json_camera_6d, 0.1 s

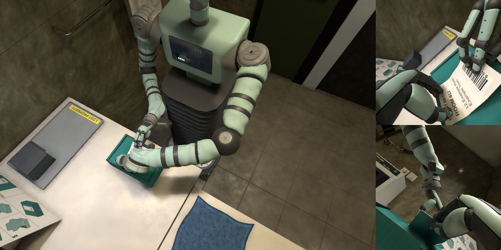R -202 93 914, -27 96 -1, -28 -9 -96, 0, tips 13 35 104, 18 42 105, 3 43 104. L -243 167 893, 2 49 87, 95 27 -17, 30, tips 13 -18 104, 17 -60 105, 4 -60 105. Base. Camera 1757, -2 -49 -87
{"right": {"position": [-0.202, 0.093, 0.914], "rotation": [0.922, 0.254, -0.292, -0.277, -0.091, -0.956], "gripper": 0.000, "thumb": [0.013, 0.035, 0.104], "index": [0.018, 0.042, 0.105], "middle": [0.003, 0.043, 0.104]}, "left": {"position": [-0.243, 0.167, 0.893], "rotation": [0.317, -0.829, 0.461, 0.948, 0.266, -0.173], "gripper": 0.030, "thumb": [0.013, -0.018, 0.104], "index": [0.017, -0.060, 0.105], "middle": [0.004, -0.060, 0.105]}, "base": [0.000, 0.000, 0.000]}

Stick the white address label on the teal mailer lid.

{"right": {"position": [-0.202, 0.092, 0.914], "rotation": [0.922, 0.255, -0.291, -0.277, -0.091, -0.957], "gripper": 0.001, "thumb": [0.018, 0.058, 0.092], "index": [0.015, 0.023, 0.095], "middle": [0.004, 0.037, 0.101]}, "left": {"position": [-0.233, 0.157, 0.906], "rotation": [0.318, -0.828, 0.461, 0.948, 0.265, -0.177], "gripper": 0.030, "thumb": [0.013, -0.018, 0.104], "index": [0.017, -0.060, 0.105], "middle": [0.004, -0.060, 0.105]}, "base": [0.000, 0.000, 0.000]}
